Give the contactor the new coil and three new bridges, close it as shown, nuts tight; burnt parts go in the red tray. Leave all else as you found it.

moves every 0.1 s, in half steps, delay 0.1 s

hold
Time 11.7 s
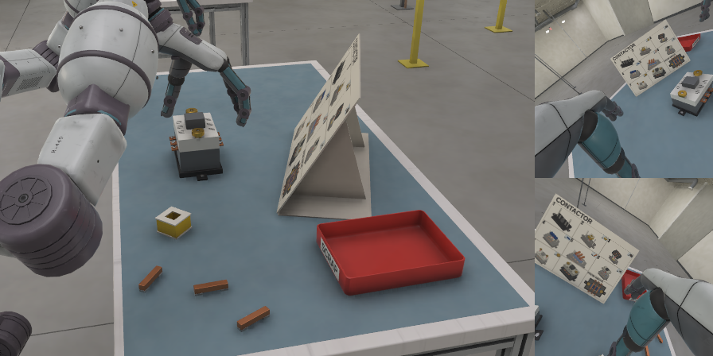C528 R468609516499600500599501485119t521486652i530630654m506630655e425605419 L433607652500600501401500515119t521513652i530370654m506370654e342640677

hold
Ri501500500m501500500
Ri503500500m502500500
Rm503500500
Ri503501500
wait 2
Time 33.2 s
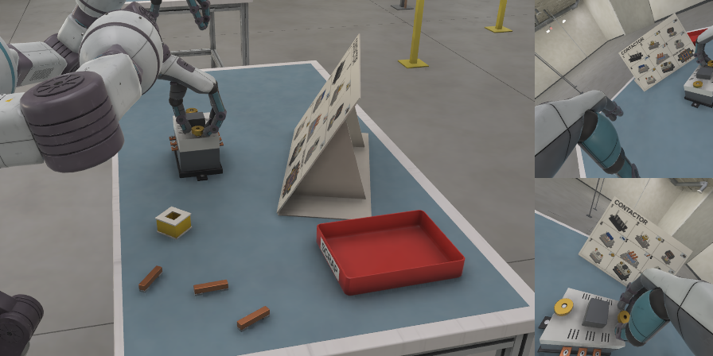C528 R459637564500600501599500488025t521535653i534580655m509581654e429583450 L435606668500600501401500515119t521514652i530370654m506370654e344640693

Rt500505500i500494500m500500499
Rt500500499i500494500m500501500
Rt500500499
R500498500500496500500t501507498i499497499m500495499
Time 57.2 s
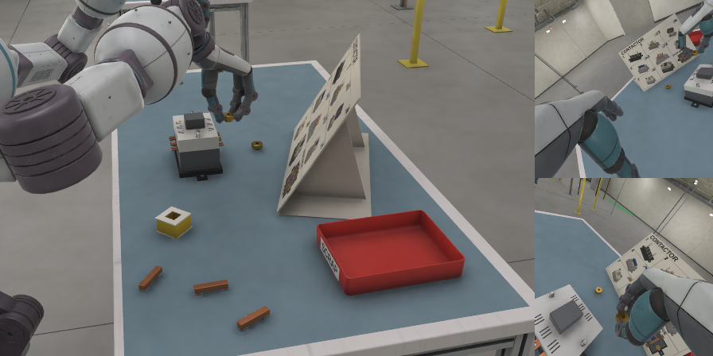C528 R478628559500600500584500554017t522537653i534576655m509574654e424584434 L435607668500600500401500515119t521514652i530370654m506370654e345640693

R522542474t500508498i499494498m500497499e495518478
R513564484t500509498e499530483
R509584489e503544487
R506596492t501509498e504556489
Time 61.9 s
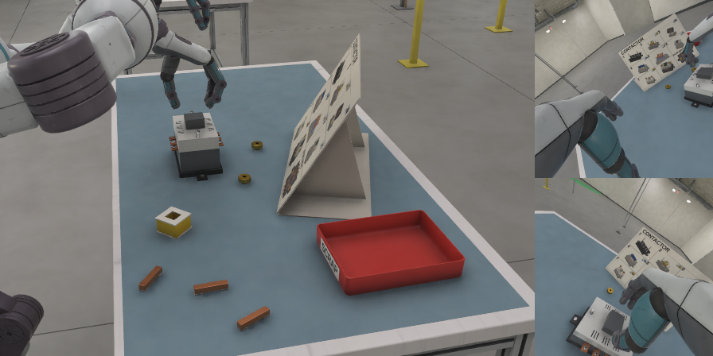C528 R455627577500600500598500521055t521520653i533595655m509596654e426571455 L435607668500600501401500515119t521514652i530370654m506370654e345640693

hold
hold
R500512500
R501526502
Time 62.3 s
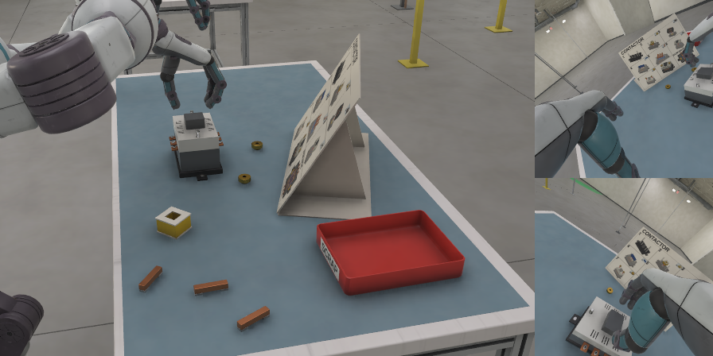C528 R455627577500600500598500521055t521520653i533595655m509596654e426571454 L435607668500600501401500515119t521514652i530370654m506370654e345640693

R500540503
R500544503
R498540501e504512502
R498530501e503508503
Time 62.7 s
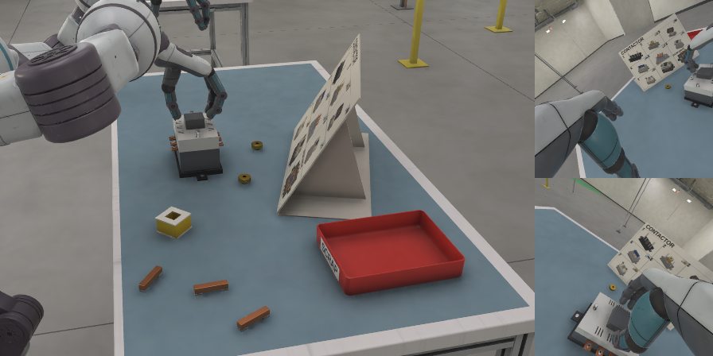C528 R455635577500600500598500521055t521520653i533595655m509596654e427575455 L435607668500600501401500515119t521514652i530370654m506370654e345640693

R498514501
R500508500
hold
hold
hold
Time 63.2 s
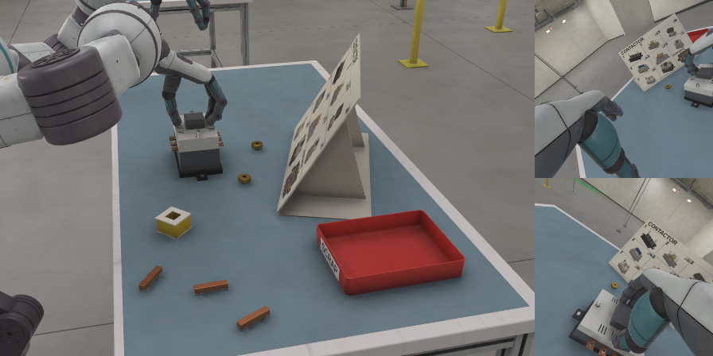C528 R455638577500600500598500521055t521520653i533595655m509596654e428576455 L435607668500600501401500515119t521514652i530370654m506370654e345640693

Rt501506500i500495500m500497500
Rt501507500i500494500m500495500
Rt500507500i500494500
Rt500505500i500493500m500495500
Rt500504500i500498499m500495500
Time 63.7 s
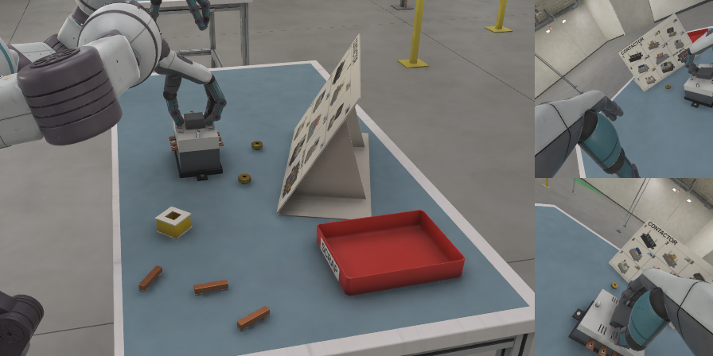C528 R455638577500600500598500521044t522526653i533590655m509591654e428576455 L435607668500600501401500515119t521514652i530370654m506370654e345640693

Rt500499500m500495500
Rt501509498i500493498m500496498
Rt502520495i499487498m500492497
Rt502530491i498483496m500488495
Rt502528492
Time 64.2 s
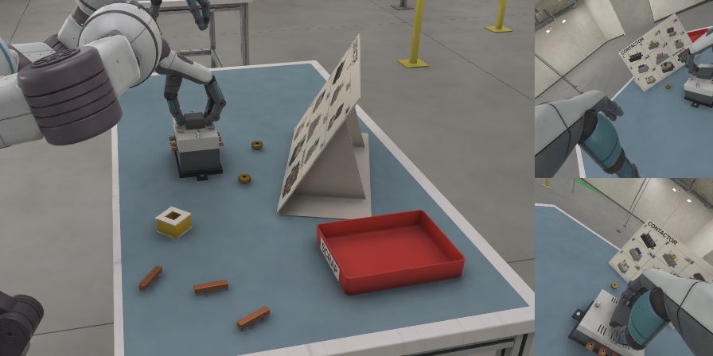C528 R455638577500600500598500521039t522529653i534588655m509588654e428576455 L435607668500600501401500515119t521514652i530370654m506370654e345640693

R500494500t502528492i498483496m499487496
R500482500
R500464500
R499444498
R500432500e488462502
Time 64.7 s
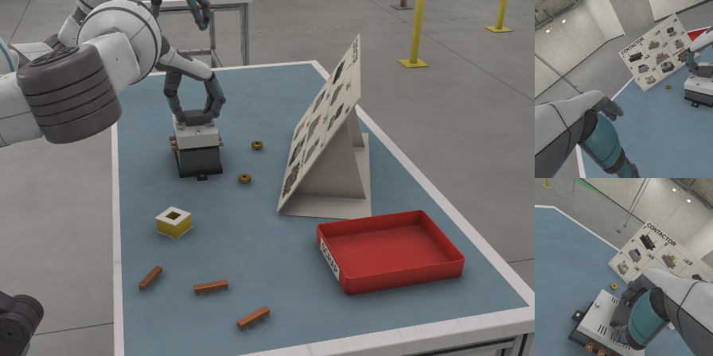C528 R455635577500600500598500521038t521529653i534587655m509588654e428575455 L435607668500600500401500515119t521514652i530370654m506370654e345640693

R501432504
R507446515
R516470531
R527488551
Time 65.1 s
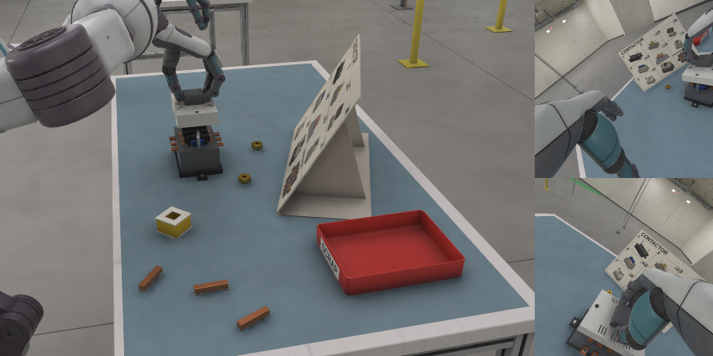C528 R456622578500600501598500521038t521529653i534587655m509588654e426568456 L435606668500600501401500515119t521514652i530370654m506370654e344640693

R538500570e508502572
R545504585e508506587
R550504597e504506596
R551504598e503512600
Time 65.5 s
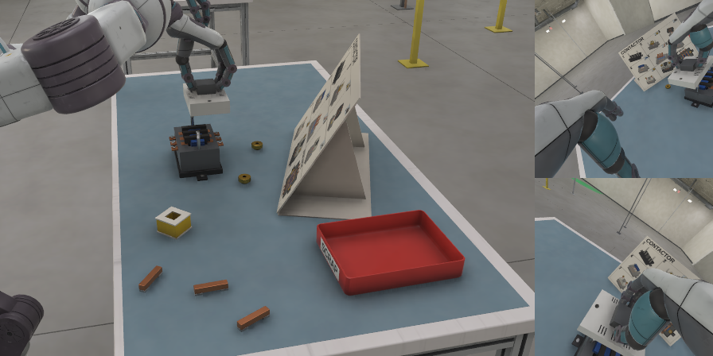C528 R463621591499600500598501521038t521529653i534587655m509588654e427569469 L435607668500600501401500515119t521514652i530370654m506370654e345640693

R550506594e500516599
R545518585e498520591
R540534576e497528578
R532554560e500536562
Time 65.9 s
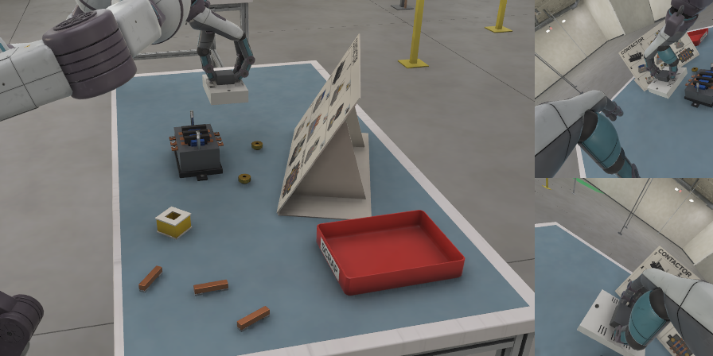C528 R473623610499600500598501521038t521529653i534587655m509588654e427572490 L435607668500600501401500515119t521514652i530370654m506370654e344640693

R523574543e503544541
R515588527e506546526
R510592518e508554516 Le500502500
R506584510e512568508
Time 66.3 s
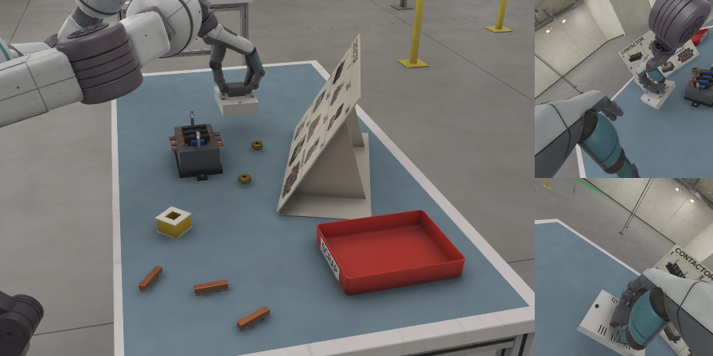C528 R478637620499600500598501521038t521529653i534587655m509588654e427580500 L435607668500600501401500515119t521514652i530370654m506370654e345640693

R504568505e513570503
R501550502e508550501
R500532500e503522497
R499518498
